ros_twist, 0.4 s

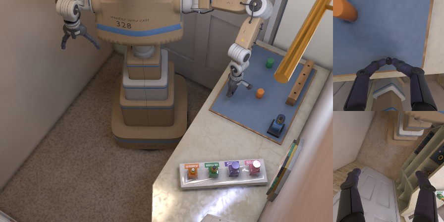R 282 -226 1210, 0 0 -100, 0 100 0, 126, tips 0 -74 146, 0 74 147. L 317 452 897, 0 0 -100, 83 -55 0, 9, tips 0 14 146, 0 -11 146. Base. Camera 1320 188 2571, -47 -3 -88, -2 100 -2

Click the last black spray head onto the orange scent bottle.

right_twist: {linear: {x: 0.000, y: 0.000, z: 0.000}, angular: {x: 0.00, y: 0.00, z: 0.00}}
right_gripper: {position: 0.126}
right_thumb: {thumb_x: 0.000, thumb_y: 0.000, thumb_z: 0.000}
right_index: {index_x: 0.000, index_y: 0.000, index_z: 0.000}
left_twist: {linear: {x: 0.048, y: -0.012, z: 0.073}, angular: {x: 0.00, y: 0.00, z: 1.68}}
left_gripper: {position: 0.000}
left_thumb: {thumb_x: 0.000, thumb_y: -0.004, thumb_z: -0.002}
left_index: {index_x: 0.000, index_y: 0.000, index_z: 0.000}
cmd_vel: {linear: {x: 0.000, y: 0.000}, angular: {z: 0.000}}
